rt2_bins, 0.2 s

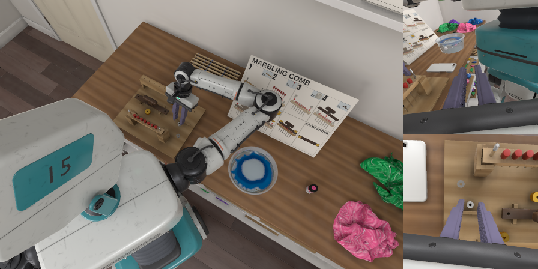R 329 -323 62, -10 24 -97, 92 38 0, 28. L 256 -22 151, -70 -67 -25, -69 72 1, 17. Base. Camera -125 -171 993, 34 -20 -92, -51 -86 0

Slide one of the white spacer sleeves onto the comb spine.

0 128 129 124 128 128 130 200 128 128 128 128 128 128 220 128 128 128
